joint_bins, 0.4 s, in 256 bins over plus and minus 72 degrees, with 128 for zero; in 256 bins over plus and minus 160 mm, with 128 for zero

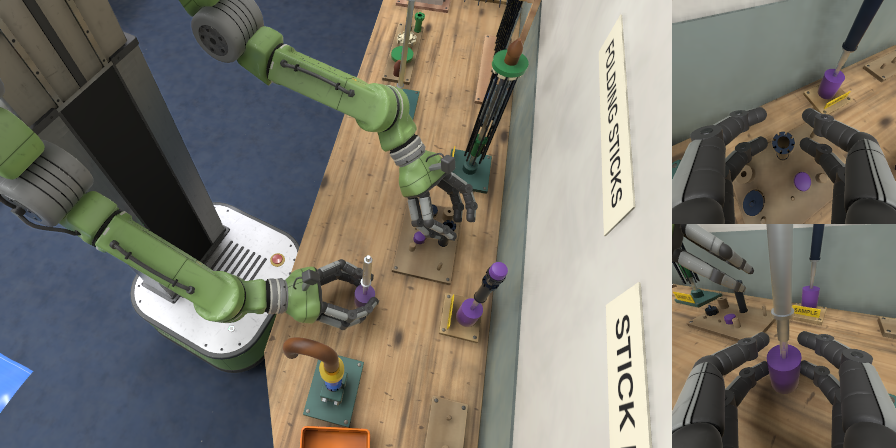R joints -4 -16 18 60 110 -38 -14, 519 -37 48, 76 58 -31, 61 -80 0, 29, tips 18 -23 147, 18 22 147, -18 23 147, -18 -23 147. L joints 1 -13 28 70 36 -42 69, 608 146 90, 75 -23 -62, -30 -95 0, 37, tips 18 26 147, 18 -26 147, -18 -26 146, -18 27 147. Torso joints 783. Base. Camera 633 -322 832, -26 43 -87, 88 48 -2

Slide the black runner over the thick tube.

128 128 128 128 128 128 128 59 128 128 128 128 128 128 128 128 128 128 128 128 128 128 128 128 130 128 125 48 128 122 128 128 134 128 128 133 128 128 123 128 128 128 128 128
